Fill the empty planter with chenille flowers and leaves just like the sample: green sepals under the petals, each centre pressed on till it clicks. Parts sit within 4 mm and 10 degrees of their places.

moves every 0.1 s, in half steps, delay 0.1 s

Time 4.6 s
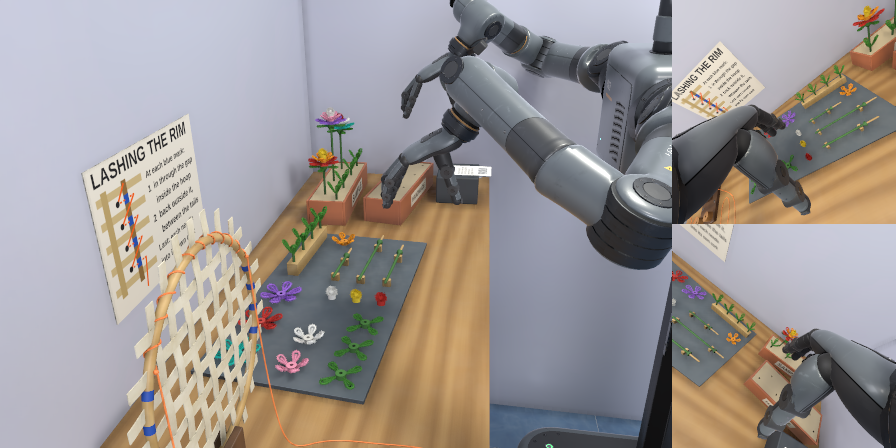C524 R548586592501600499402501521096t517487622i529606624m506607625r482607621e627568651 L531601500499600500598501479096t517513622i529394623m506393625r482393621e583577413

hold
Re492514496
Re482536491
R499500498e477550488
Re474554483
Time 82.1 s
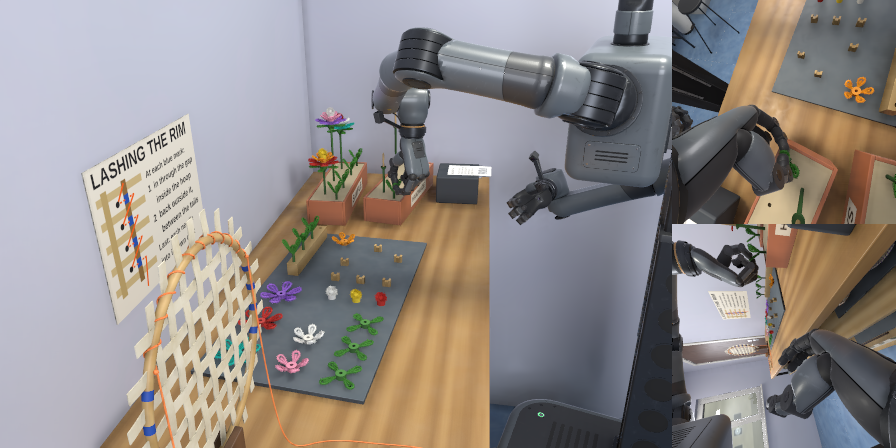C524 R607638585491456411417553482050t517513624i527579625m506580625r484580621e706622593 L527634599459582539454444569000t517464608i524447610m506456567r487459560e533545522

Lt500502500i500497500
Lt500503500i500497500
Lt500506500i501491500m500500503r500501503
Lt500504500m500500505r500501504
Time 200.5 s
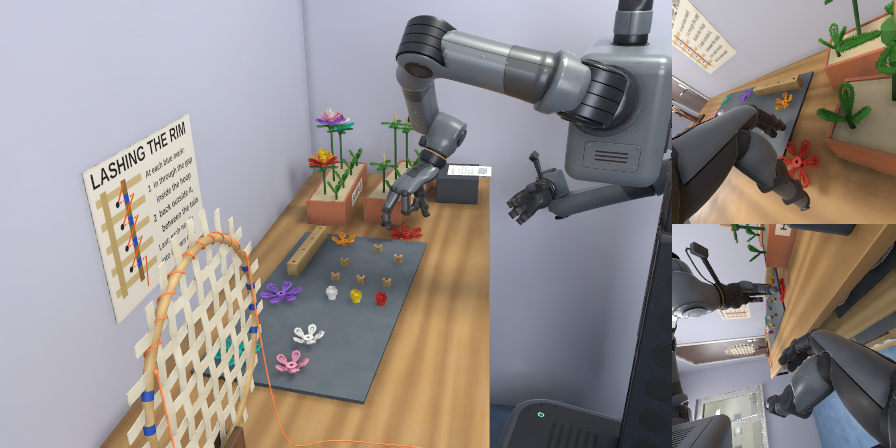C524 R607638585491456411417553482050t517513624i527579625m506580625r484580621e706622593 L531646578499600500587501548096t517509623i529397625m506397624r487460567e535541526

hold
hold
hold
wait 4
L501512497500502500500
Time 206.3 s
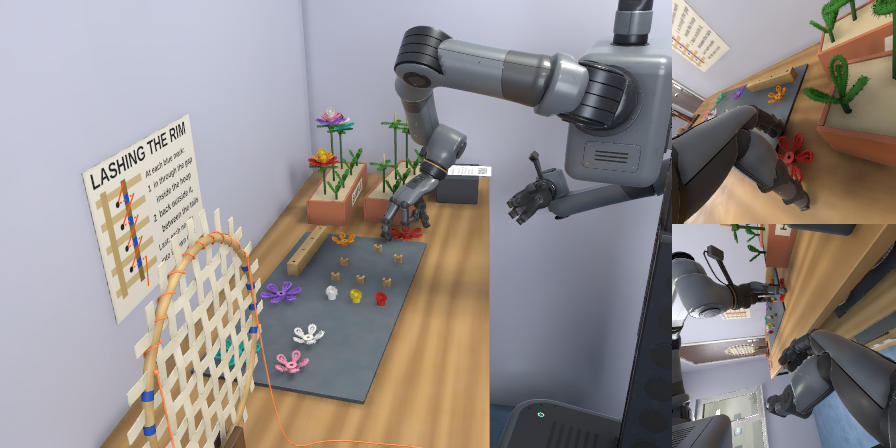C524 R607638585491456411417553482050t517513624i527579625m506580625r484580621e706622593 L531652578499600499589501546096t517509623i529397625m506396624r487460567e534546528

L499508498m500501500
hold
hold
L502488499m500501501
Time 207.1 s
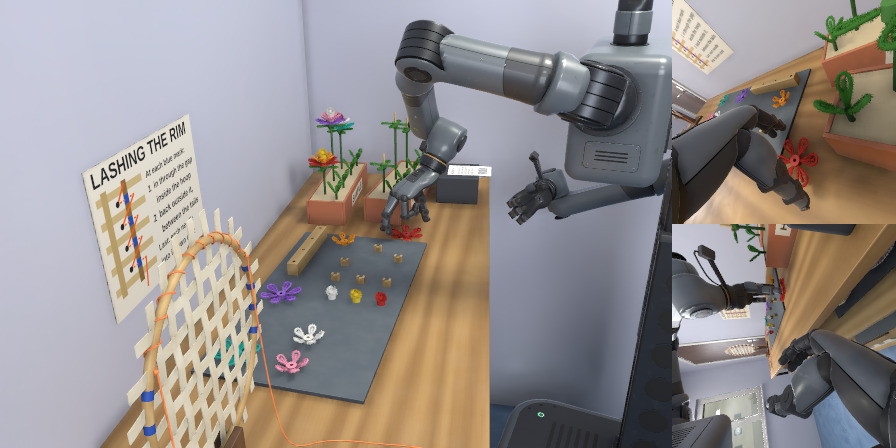C524 R607638585491456411417553482050t517513624i527579625m506580625r484580621e706622593 L531646577500600499589501546096t517509623i529397625m506397625r487460567e534542525

hold
hold
hold
hold
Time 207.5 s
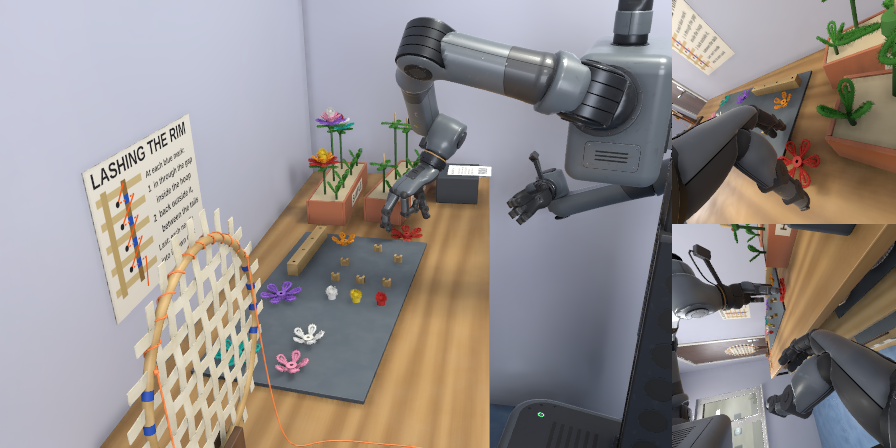C524 R607638585491456411417553482050t517513624i527579625m506580625r484580621e706622593 L531646577500600499589501546096t517509623i529397625m506397625r487460567e534542525

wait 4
L503510501
L503522501
L502526499
L500526500
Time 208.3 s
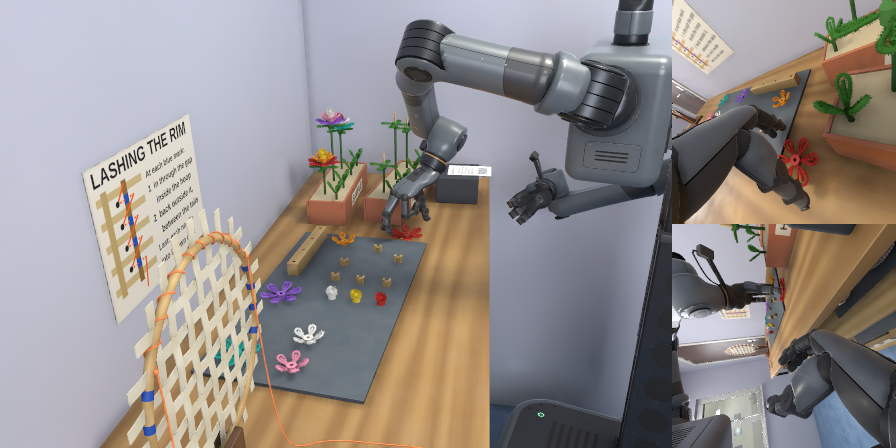C524 R607638585491456411417553482050t517513624i527579625m506580625r484580621e706622593 L531648577500600499589501546096t517509623i529397625m506397625r487460567e534543526

L500520500
L500514500
hold
L500506500502500499500
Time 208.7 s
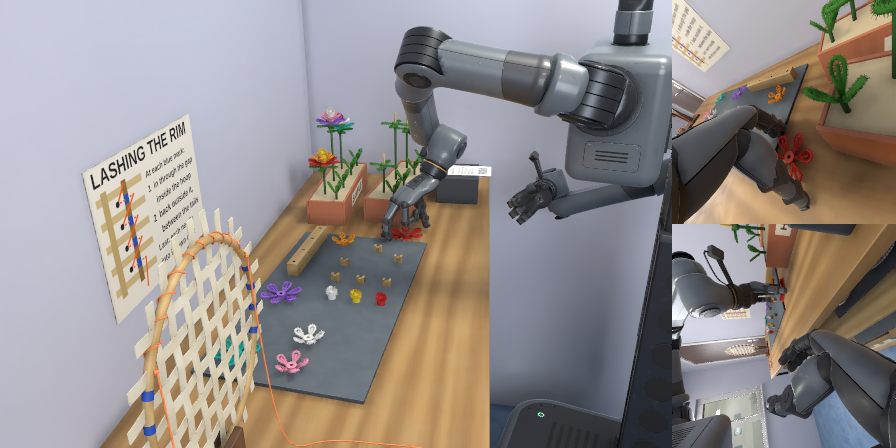C524 R607638585491456411417553482050t517513624i527579625m506580625r484580621e706622593 L531652578499600499589501546096t517509623i529397625m506397624r487460567e534546528

L499506498
hold
L499504498m500500501
L500488500
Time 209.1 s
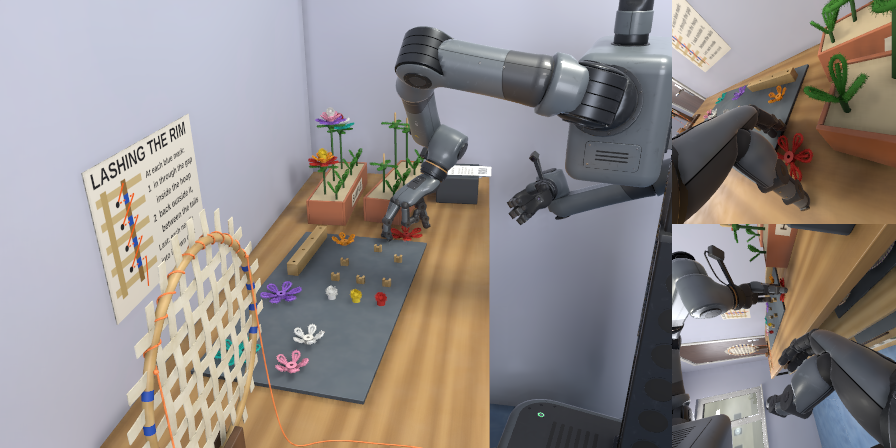C524 R607638585491456411417553482050t517513624i527579625m506580625r484580621e706622593 L531652578498600499589502546096t517509623i529397625m506397624r487460567e534546528

L500470500501502497500
L500466500501512497500
L502472499500524500500
L501482497501536502500m500500499e505470482
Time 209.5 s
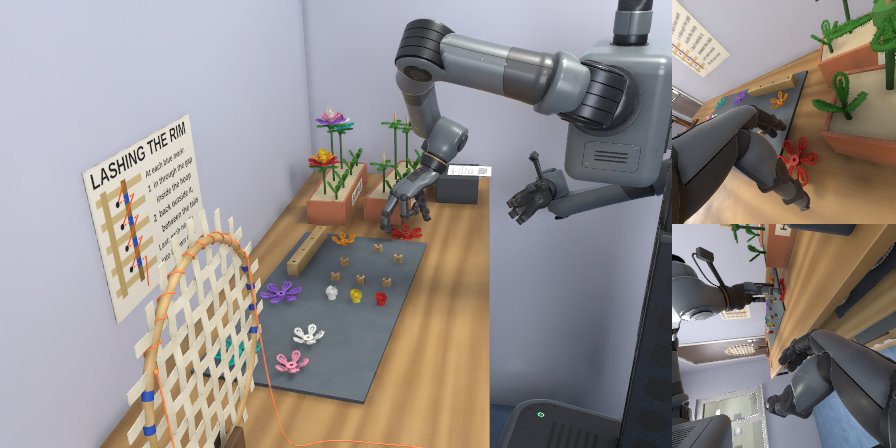C524 R606638585491456411417553482050t517513624i527579625m506580625r484580621e706622593 L531647578500600500591500540096t517509623i529397625m506397625r487460567e534542525

L500490500501544502500e506468481
L499494498498548501500e505474475
L501496497498550501500
L499498498501550502500
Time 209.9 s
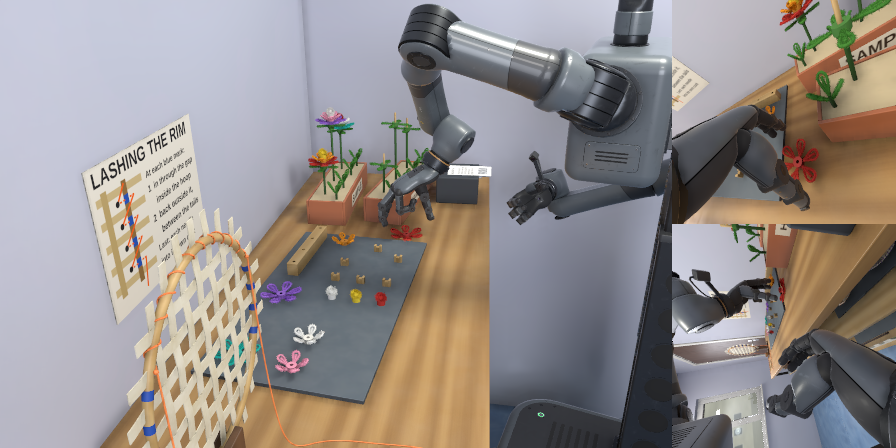C524 R607638585491456411417553482050t517513624i527579625m506580625r484580621e706622593 L531644577498600499600502502096t517509623i529397625m506397624r487460567e535535519

L501500497500550500500
L499502498499550498500
L499504498499548498500
L499506498500540500500
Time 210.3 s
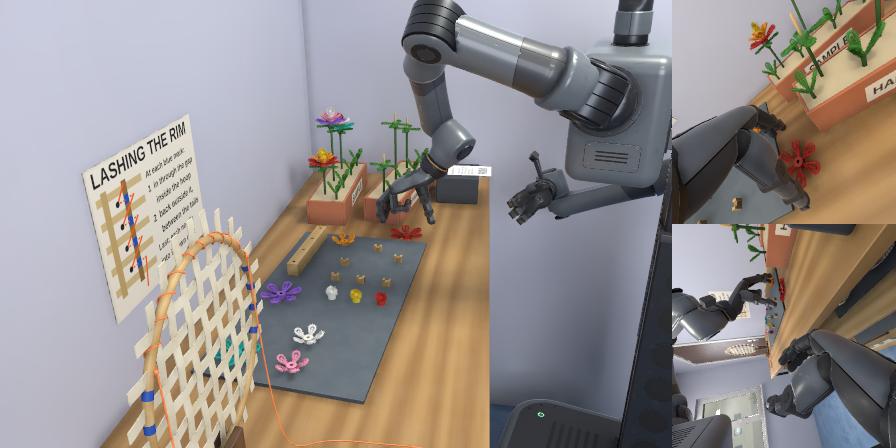C524 R607638585491456411417553482050t517513624i527579625m506580625r484580621e706622593 L531645577498600499594501465096t517509623i529397625m506397624r487460567e536532511

L499504498500534500500
L500502500499524498500
L500502500499516498500
hold
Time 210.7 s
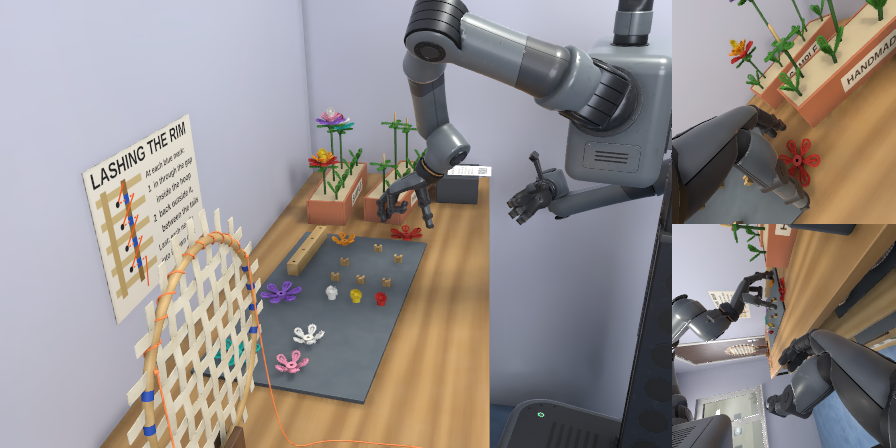C524 R607638585491456411417553482050t517513624i527579625m506580625r484580621e706622593 L531646577499600499585501448096t517509623i529397625m506397624r487460567e536531508

hold
hold
hold
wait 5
L501512502
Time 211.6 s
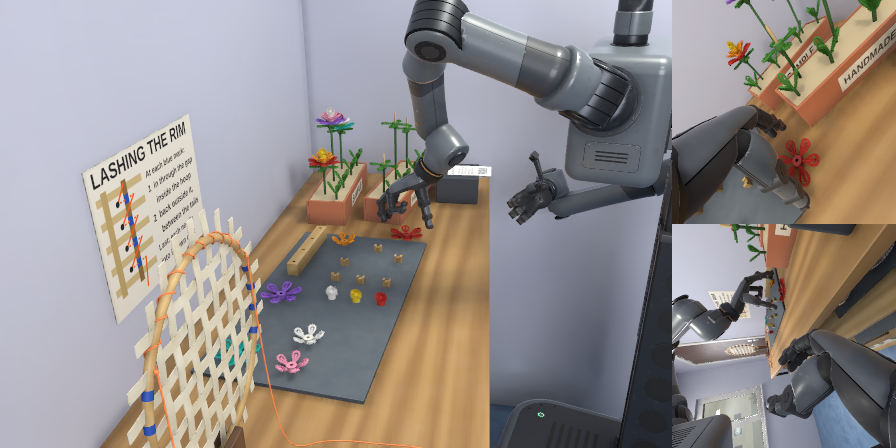C524 R607638585491456411417553482050t517513624i527579625m506580625r484580621e706622593 L531646577499600499585500447096t517509623i529397625m506397624r487460567e536531508

L501522502502500499500
L501526502
L500524500e494514514
L500518500
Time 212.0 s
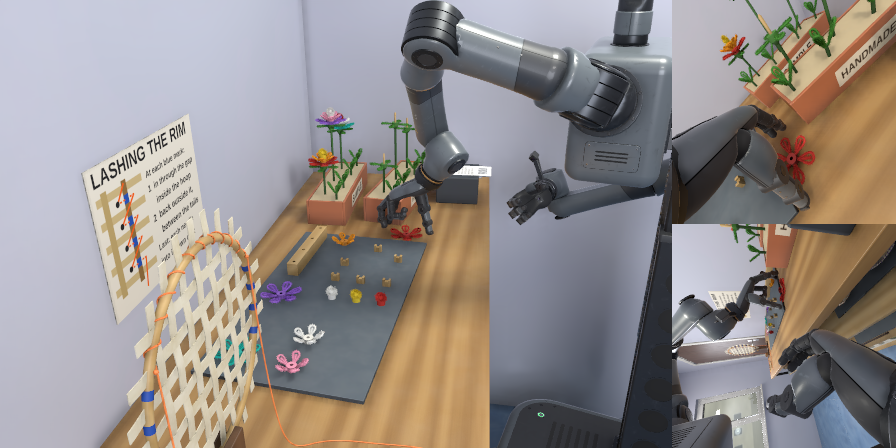C524 R606638585491456411417553482050t517513624i527579625m506580625r484580621e706622593 L531650577499600500585500447096t517509623i529397625m506397624r487460567e535534509

L500514500
hold
hold
hold
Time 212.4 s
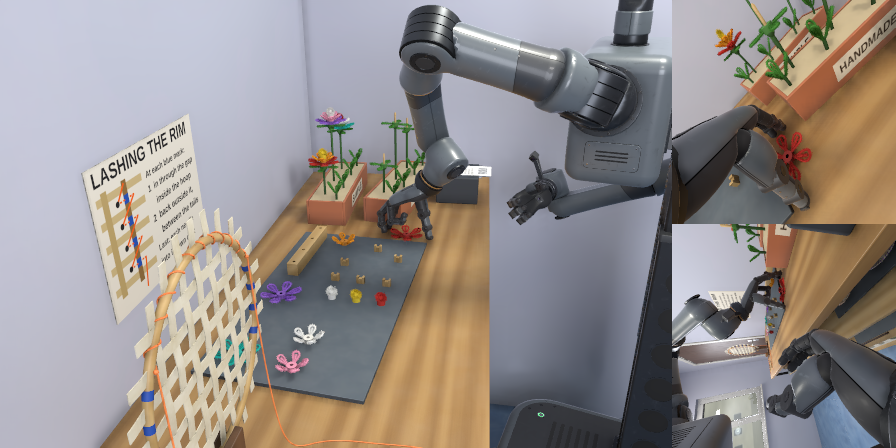C524 R607638585491456411417553482050t517513624i527579625m506580625r484580621e706622593 L531653577499600500585501447096t517509623i529397625m506397624r487460567e534536511

Lt500496500i500503500m500504500
Lt500490500i499509500m500509500
Lt499488500i499512500m500512500
Lt499496500i500501500m500502500
Lt500498500i500501500m500501500
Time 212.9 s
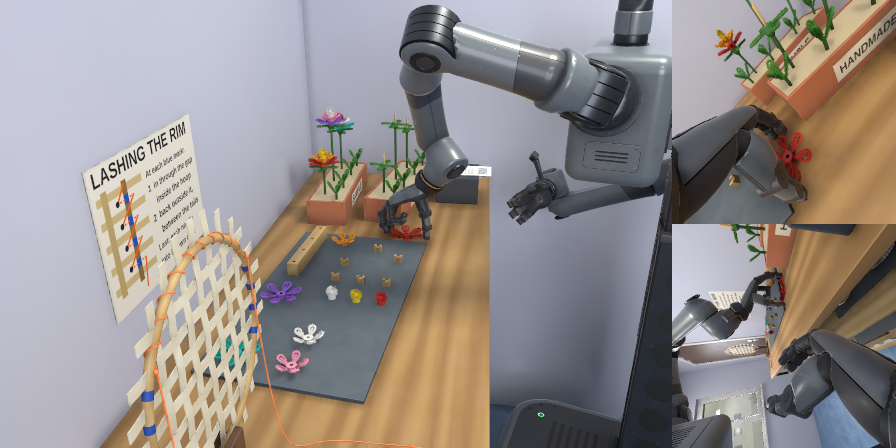C524 R607638585491456411417553482050t517513624i527579625m506580625r484580621e706622593 L531653577499600500585501447078t517500623i528406625m506405624r487460567e534536511

Lt501494501i500502500m500502500
Lt500491501i500505500m500505500r500500497
hold
Lr500500497
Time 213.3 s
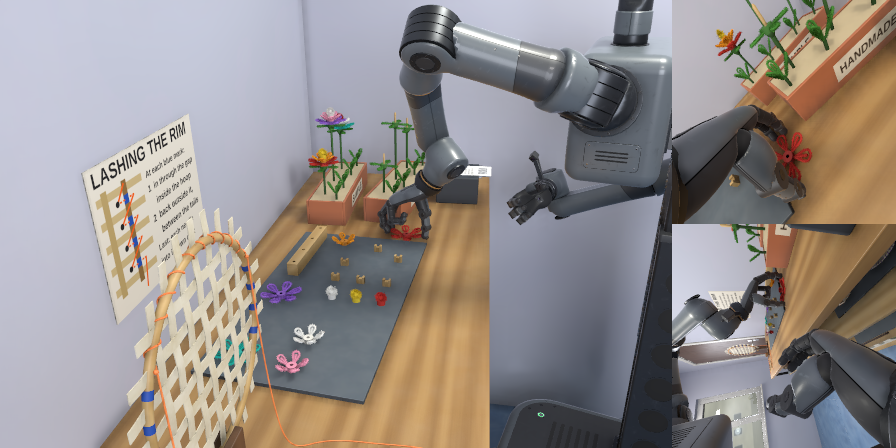C524 R607638585491456411417553482050t517513624i527579625m506580625r484580621e706622593 L531653577499600500585501447076t517499624i528406625m506406624r487459566e534536511

Lr500500497
Lr500500497
Lr500500497
hold
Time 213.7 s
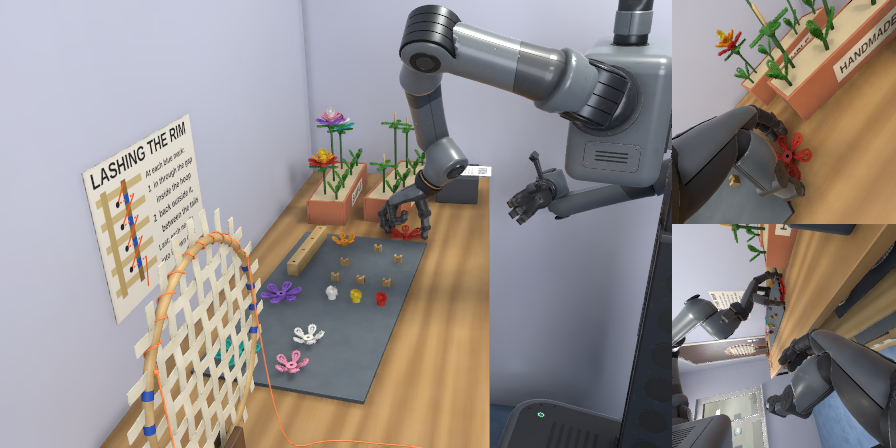C524 R607638585491456411417553482050t517513624i527579625m506580625r484580621e706622593 L531653577499600500585501447074t516497624i528407625m506406624r487459561e534536511

L500498500r500499498
L500490500
L500478500
L500464500
L497452499498496501500
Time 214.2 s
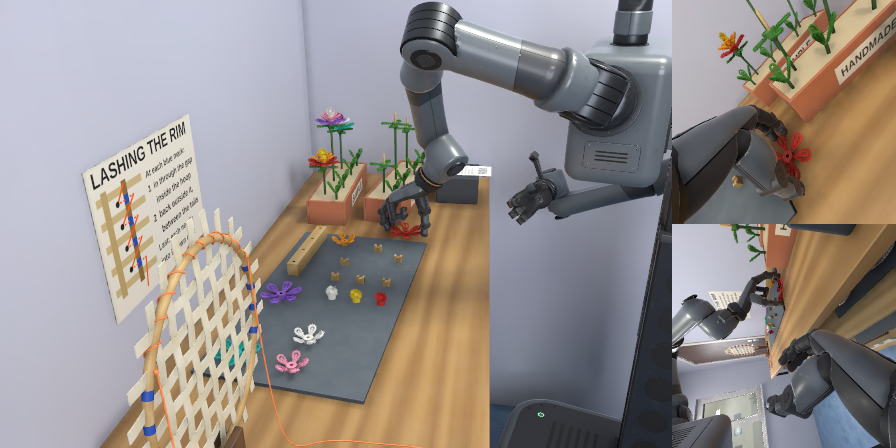C524 R606638585491456411417553482050t517513624i527579625m506580625r484580621e706622593 L531649577499600500585501447074t516497624i528407625m506406624r487458559e536532509

L486442494495482504500
L474434492491468505500
L465420501492460507500
L459404515492460507500
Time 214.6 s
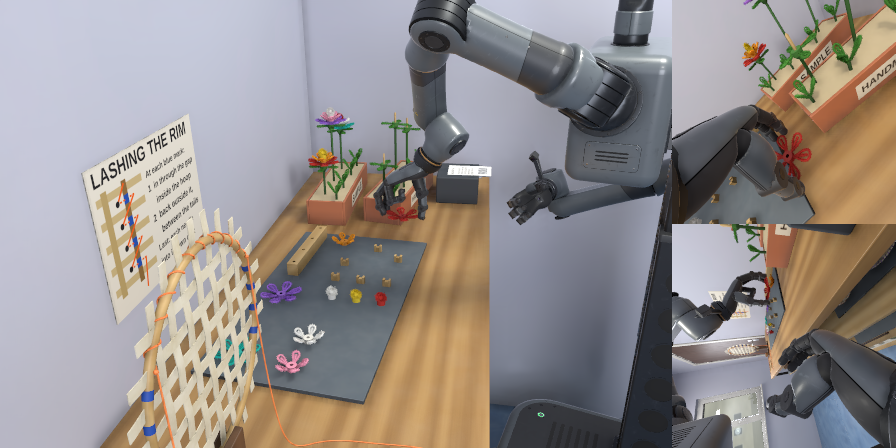C524 R607638585491456411417553482050t517513624i527579625m506580625r484580621e706622593 L527636576497600496592501462074t516497624i528407625m506406624r487458559e540523507

L460400534494462506500
L463404550495466504500
L469412567499470503500
L478422581501472502500e516484562
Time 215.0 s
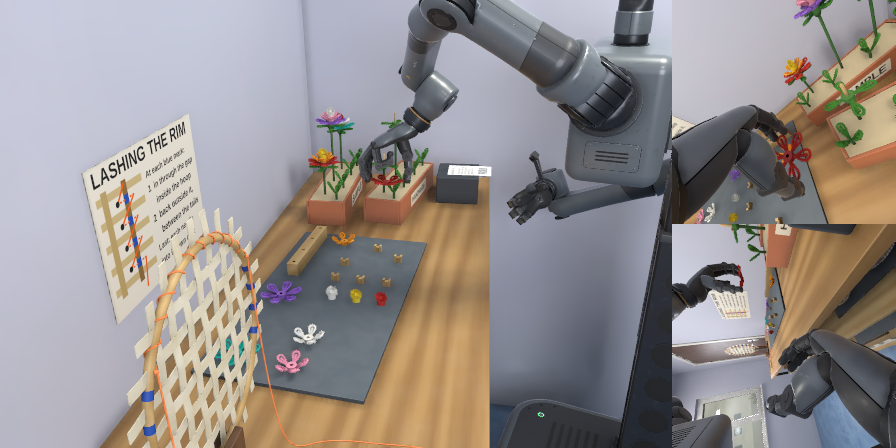C524 R607638585491456411417553482050t517513624i527579625m506580625r484580621e706622593 L519614584495599491599504488074t516497624i528407625m506406624r487458559e544517512

L490442594504476501500e515496579
L501462601508480499500e512510582
L512490589508484498500
L516510568510490497500
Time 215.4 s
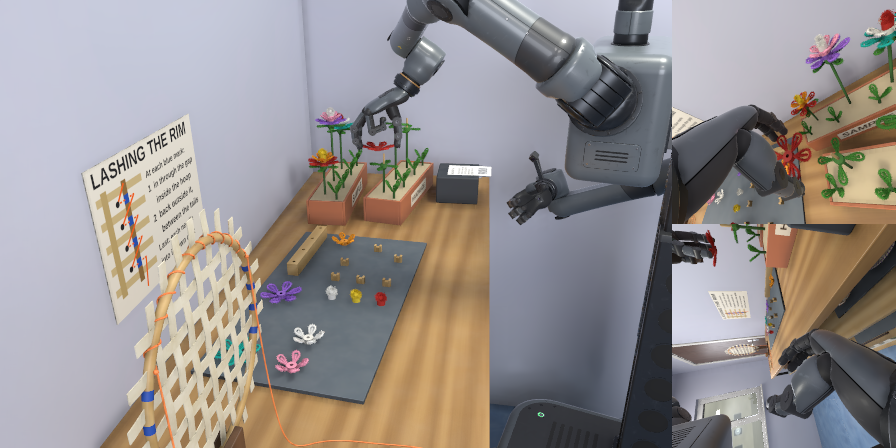C524 R607638585491456411417553482050t517513624i527579625m506580625r484580621e706622593 L517604602496600493600504505074t516497624i528407625m506406624r487458559e546518526

L514520544510494497500
L511522522508496498500
L507514508
hold
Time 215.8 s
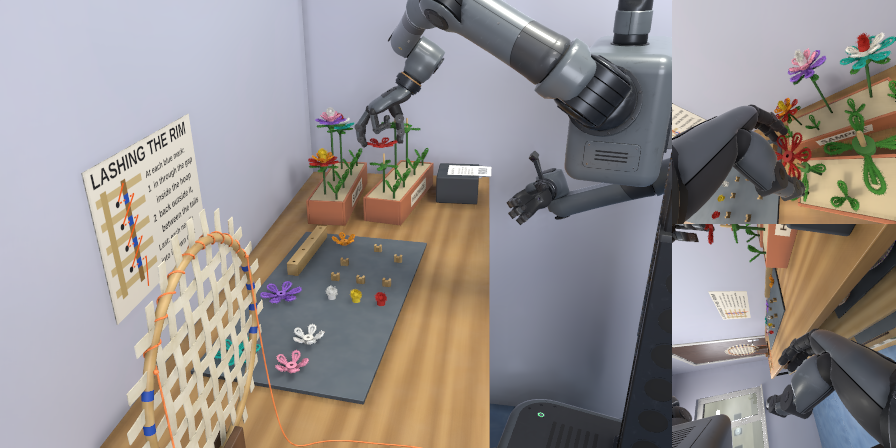C524 R607638585491456411417553482050t517513624i527579625m506580625r484580621e706622593 L521607613499600499599501511074t516497624i528407625m506406624r487458559e547522535

hold
hold
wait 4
Lt501495500i500504500m500504500r500499499
hold
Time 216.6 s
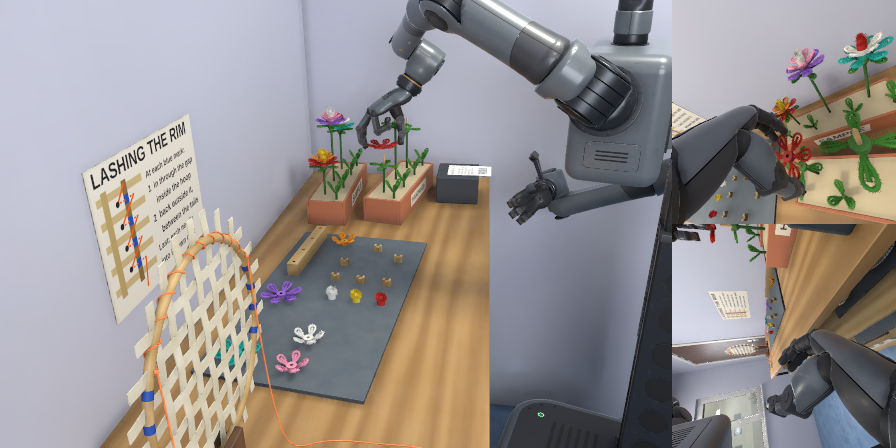C524 R607638585491456411417553482050t517513624i527579625m506580625r484580621e706622593 L521608613499600499599501511074t516497624i528407625m506406624r487458559e547522535

hold
hold
L503508497501500497500
L507514496
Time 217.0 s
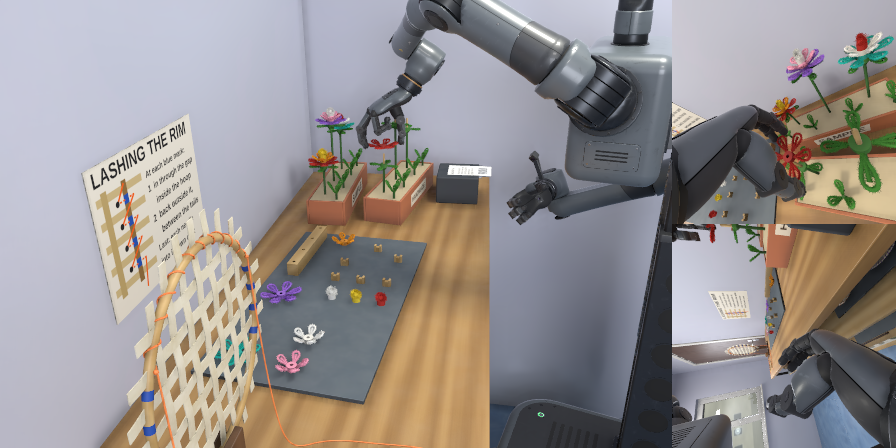C524 R607638585491456411417553482050t517513624i527579625m506580625r484580621e706622593 L521608613499600499599501511073t517498624i528408624m506407624r487457558e546522535

L505512496
hold
hold
hold
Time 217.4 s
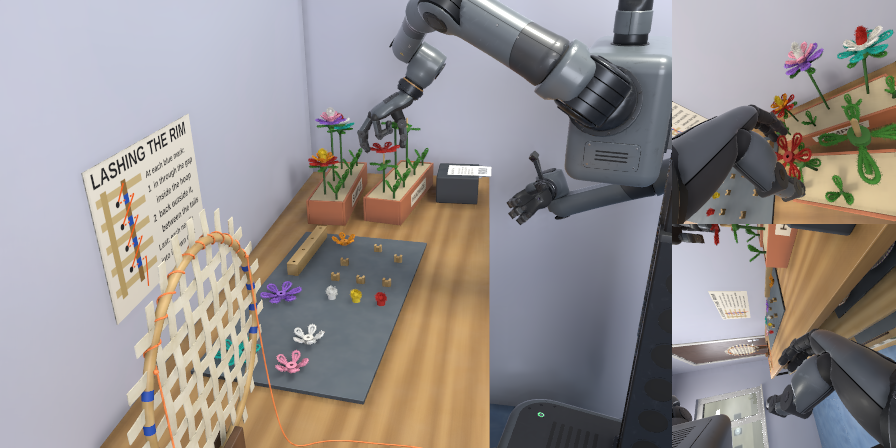C524 R607638585491456411417553482050t517513624i527579625m506580625r484580621e706622593 L522610612500600500599500511073t517498624i528408624m506407624r487457558e546523535

hold
L500502500
L500504500
L500504500
L500504500
L500504500
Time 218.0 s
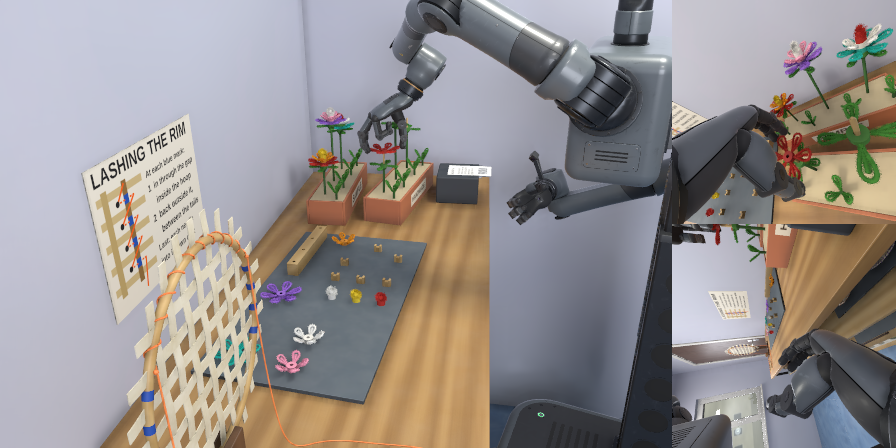C524 R607638585491456411417553482050t517513624i527579625m506580625r484580621e706622593 L522610613500600500599500511073t517497624i528408624m506407624r487457558e546523535

L500504500
L500504500
L500504500
L500506500
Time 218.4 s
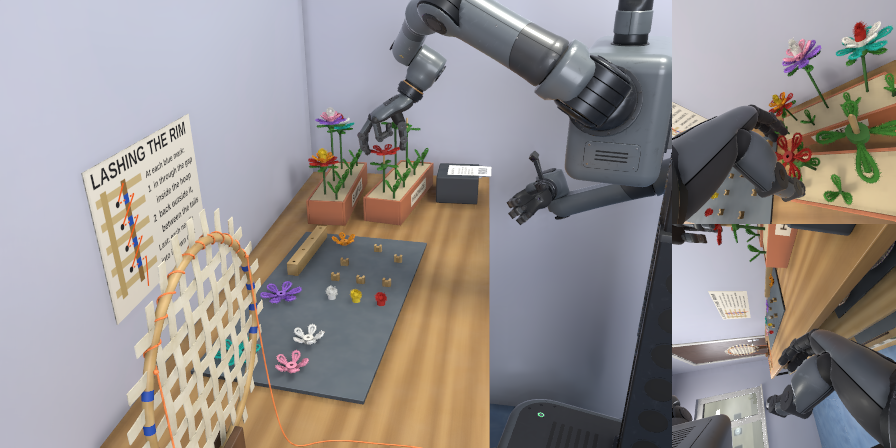C524 R607638585491456411417553482050t517513624i527579625m506580625r484580621e706622593 L522612613500600500599500511073t517497624i528408624m506407624r487457558e546524536

L498510501
L498510501t499494500i500502501
L499510503
L501510502
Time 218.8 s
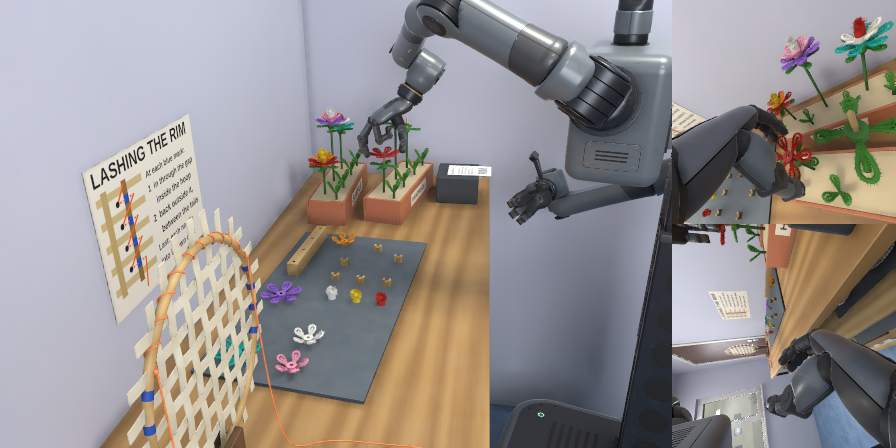C524 R607638585491456411417553482050t517513624i527579625m506580625r484580621e706622593 L521613613500600500599500511073t517497624i528408625m506407624r487457558e546525536

L500510500
L500510500
L500510500
L498510501
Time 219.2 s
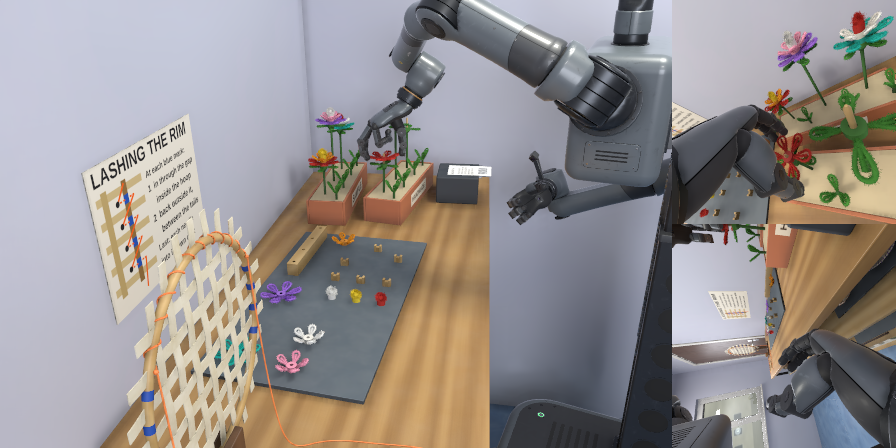C524 R607638585491456411417553482050t517513624i527579625m506580625r484580621e706622593 L521616613500600500599500511073t516497623i528408625m506407624r487457558e545526537

L498508501
L500504500
L500502500t501494500i500503500
hold
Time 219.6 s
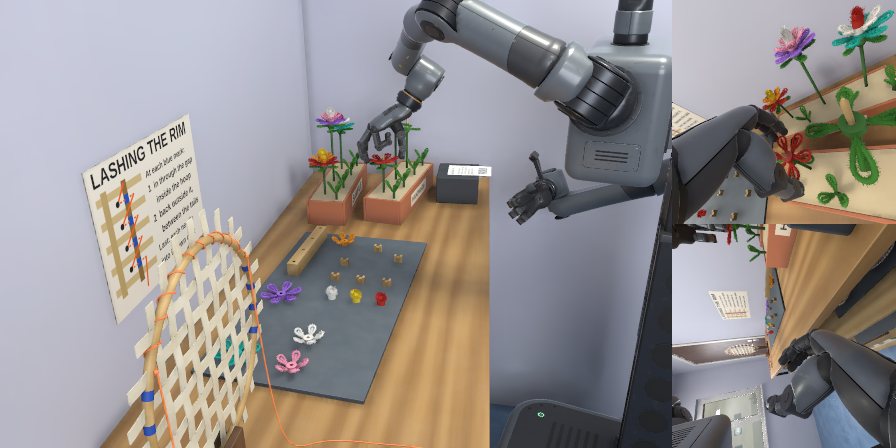C524 R607638585491456411417553482050t517513624i527579625m506580625r484580621e706622593 L521617613500600500599500511073t516497623i528408625m506407624r487457558e545527538

hold
hold
Lt501496500i500502500m500502500
Lt500499500i500501500m500501500
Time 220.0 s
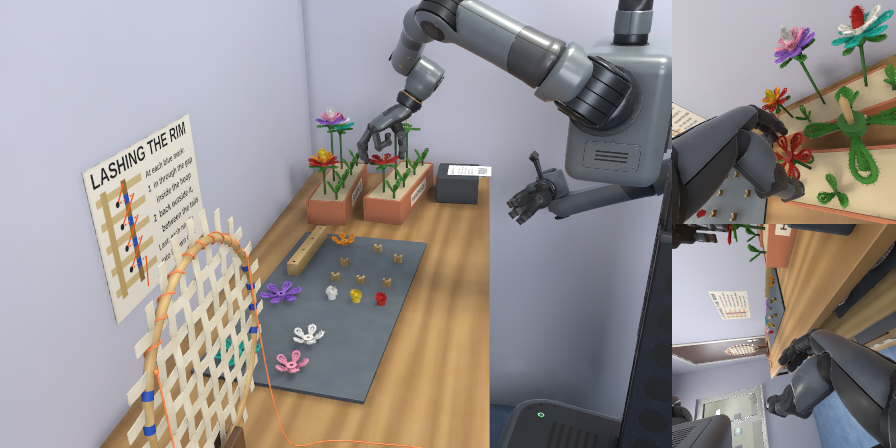C524 R607638585491456411417553482050t517513624i527579625m506580625r484580621e706622593 L521617613500600500599500511073t516497623i528408625m506407624r487457558e545527538

Lt500501500i500499500m500499500
Lt500501500i500498500m500498500
Lt500502500i500498500m500498500
Lt500502500i500497500m500497500
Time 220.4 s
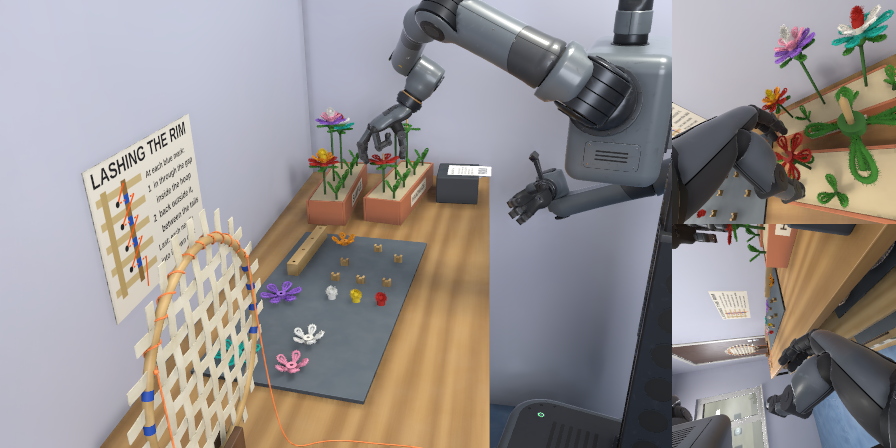C524 R607638585491456411417553482050t517513624i527579625m506580625r484580621e706622593 L521617613500600500599500511077t516499623i528406625m506405624r487457558e545527538

Lt500507500i501495500m500495500r500501501
Lt500508500i500495500m500493500r500501504
Li500496500m500496500r500502506
Lr500501506
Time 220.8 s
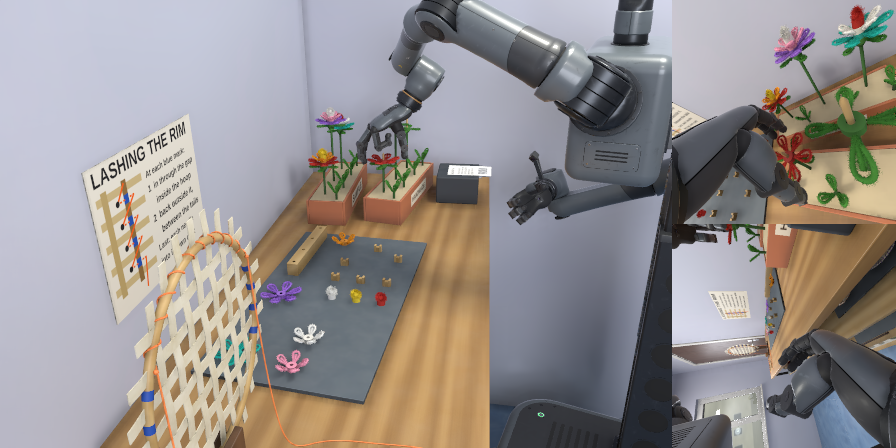C524 R607638585491456411417553482050t517513624i527579625m506580625r484580621e706622593 L521617613500600500599500511091t516507623i528400625m506399624r487459562e545527538

Lr500501504
Lr500500503
hold
hold
L500480500t501501500i500498500m500498500
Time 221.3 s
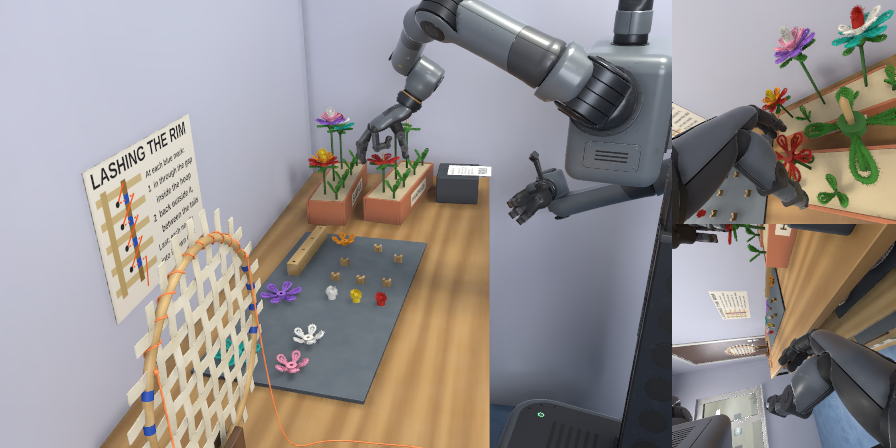C524 R607638585491456411417553482050t517513624i527579625m506580625r484580621e706622593 L521617613500600500599500511092t516508623i529399625m506399624r487460566e545527538

L497460497
L479452486503488495500
L458458467501476489500
L439474440500474487500
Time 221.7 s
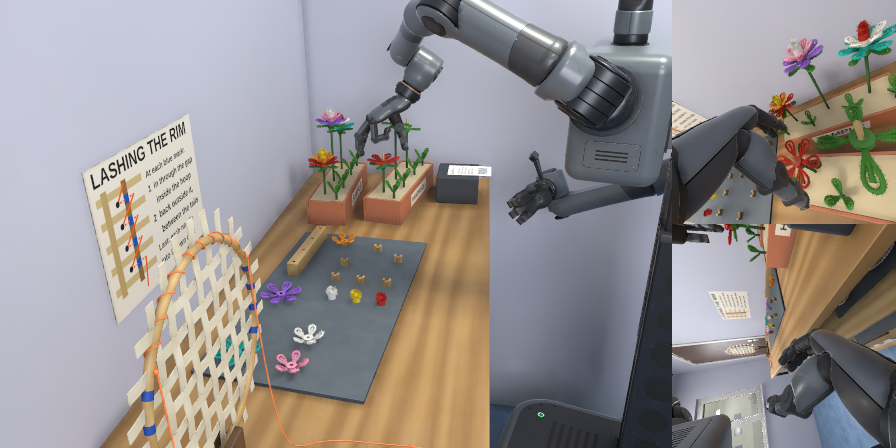C524 R607638585491456411417553482050t517513624i527579625m506580625r484580621e706622593 L518609611502600501598498517095t517509623i529397625m506397624r487460567e544524532

L427490416498474488500e480498439
L427500404499476492500e483498434
L430502401498480494500e486500431
L436508399496482495500
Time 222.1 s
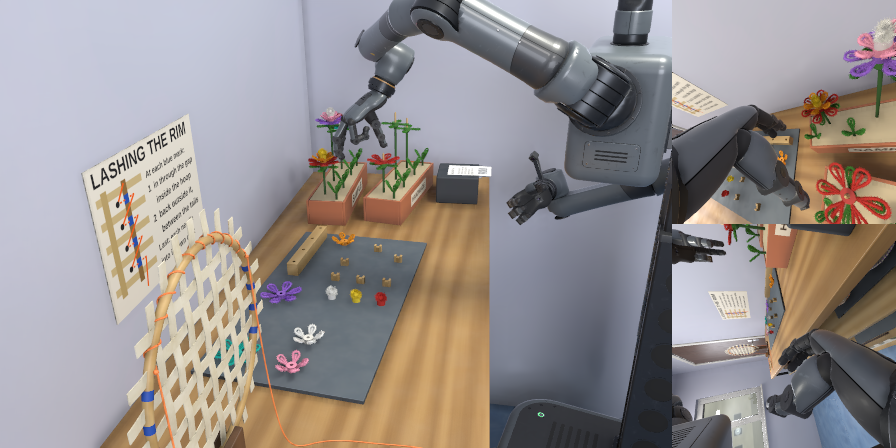C524 R606638585491456411417553482050t517513624i527579625m506580625r484580621e706622593 L503607593510599502593490535095t517509623i529397625m506397624r487459567e540524518

L438512400497482497500
L438516398497484499500
L439518396497484499500
L441518397497484499500
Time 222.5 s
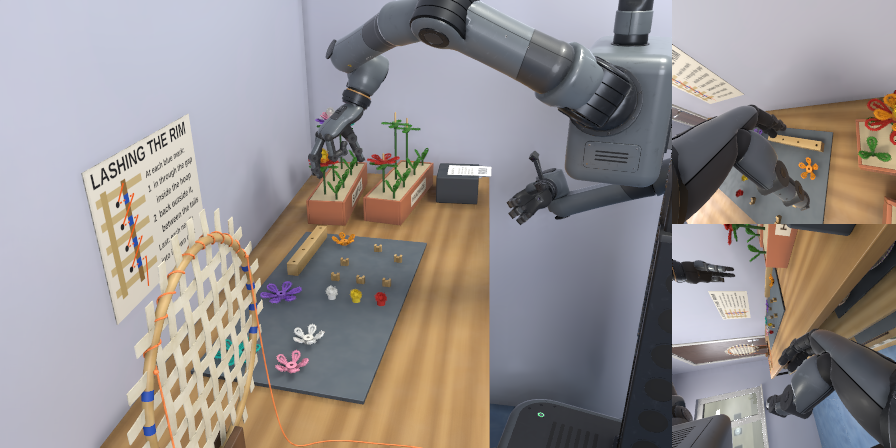C524 R607638585491456411417553482050t517513624i527579625m506580625r484580621e706622593 L489610570512599502587488547095t517509623i529397625m506397624r487459567e539526503

L443518396497484499500e500510449
L445520396497484499500
L447520395498484501500e499526446
L447524395498484501500e500530448
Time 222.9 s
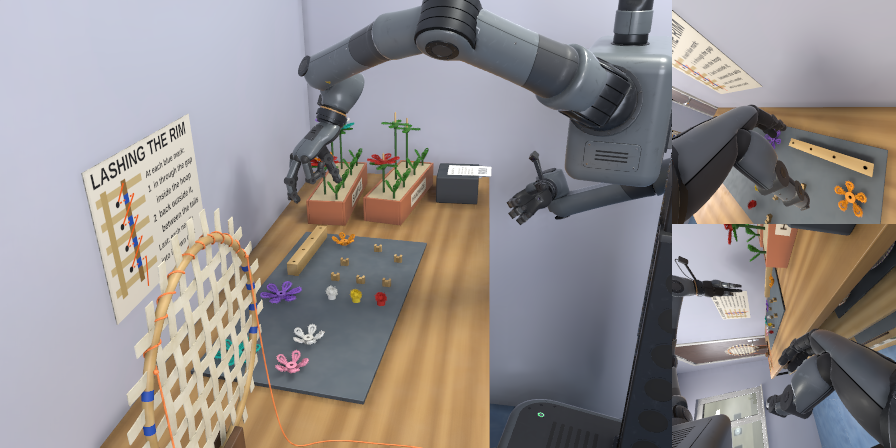C524 R607638585491456411417553482050t517513624i527579625m506580625r484580621e706622593 L477614547513599502581488558095t517509623i529397625m506397624r487459567e539530491

L447524395496484501500
L449524395496484501500
L451526394496484501500
L453528393497484503500e502532466
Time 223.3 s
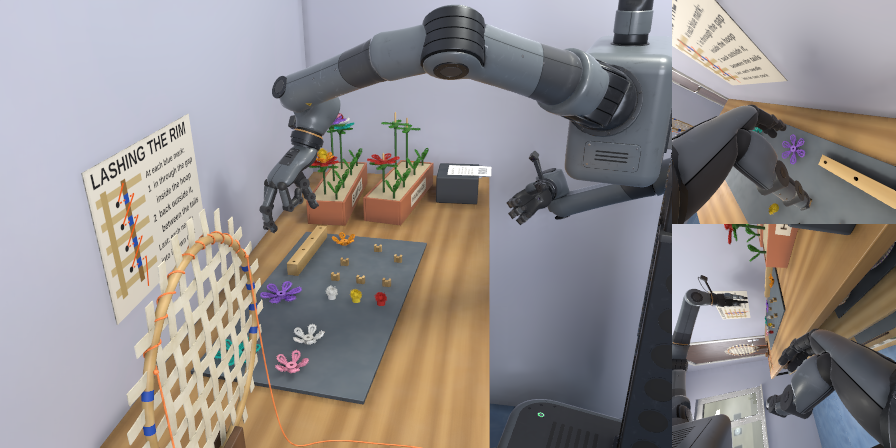C524 R607638585491456411417553482050t517513624i527579625m506580625r484580621e706622593 L466620523513599502573489568095t517509623i529397625m506397624r487459567e539536483

L455530395499484503500
L457532392499482503500
L457532394497482503500
L460534395496480506500
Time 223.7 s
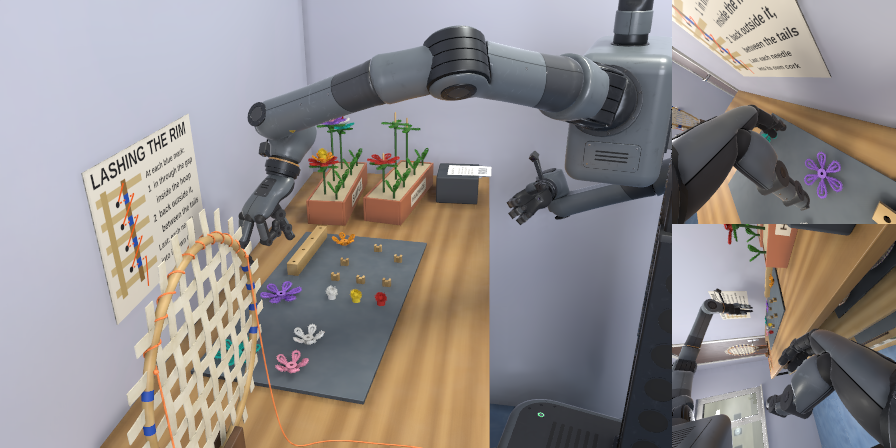C524 R607638585491456411417553482050t517513624i527579625m506580625r484580621e706622593 L457626503512599502565491575095t517509623i529397625m506397624r487459567e539541479

L462536395496478506500
L466540393496476508500
L471544398499474509500
L481544414497472509500
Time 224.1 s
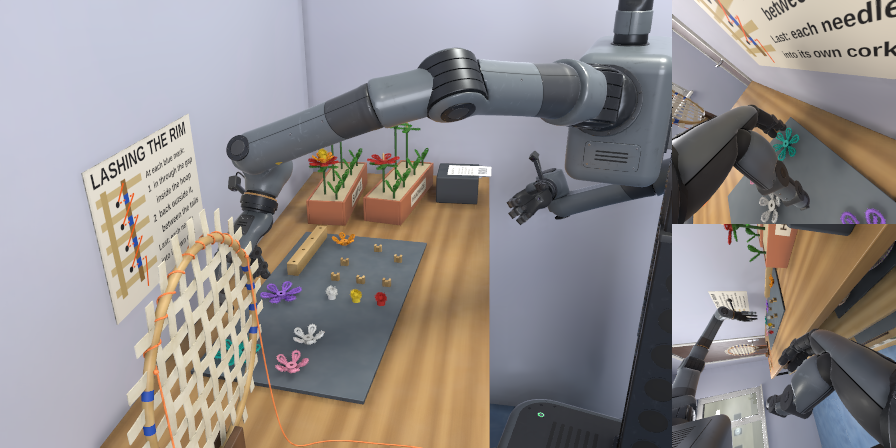C524 R607638585491456411417553482050t517513624i527579625m506580625r484580621e706622593 L448635476508600501549495587095t517509623i529397625m506397624r487459567e537552478

L489540434497472509500
L496532461497478509500
L503522482498484507500
L503510495
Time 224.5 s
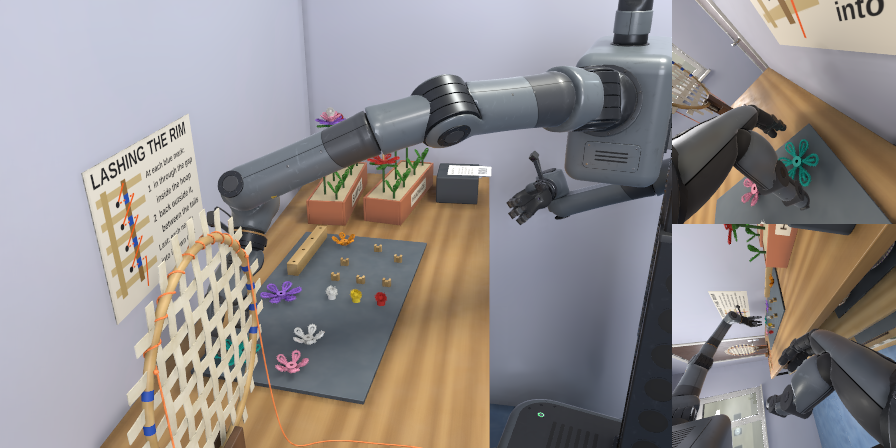C524 R606638585491456411417553482050t517513624i527579625m506580625r484580621e706622593 L446643463502600501533499594095t517509623i529397625m506397624r487459567e535560480

hold
hold
hold
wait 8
L503512501
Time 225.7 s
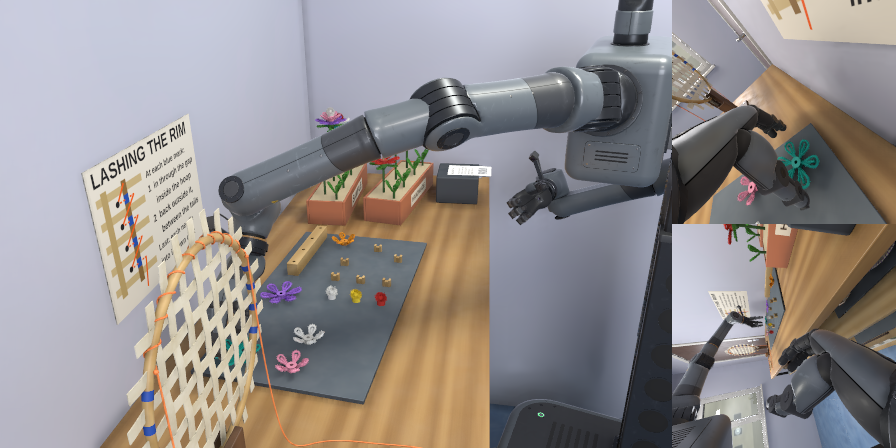C524 R607638585491456411417553482050t517513624i527579625m506580625r484580621e706622593 L446644463501600500531499595095t517509623i529397625m506397624r487459567e535560480

L504522501501498502500
L503526501
L500526500
L500520500
